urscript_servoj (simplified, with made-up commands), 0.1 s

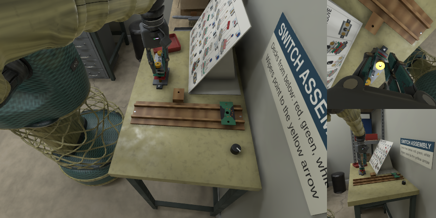R joints 131 34 63 124 -62 -72 -29, 554 -47 109, 0 0 -100, -96 -28 0, 29. Torso joints 427. Camera 643 -550 521, -11 59 -80, 99 7 -8
servoj([2.2887, 0.5978, 1.0949, 2.1646, -1.0873, -1.2517, -0.5102])
rq_move(188)
set_torso([0.427])

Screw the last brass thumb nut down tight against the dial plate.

servoj([2.2251, 0.6084, 1.1604, 2.1443, -1.1129, -1.3054, -0.9579])
set_torso([0.426])
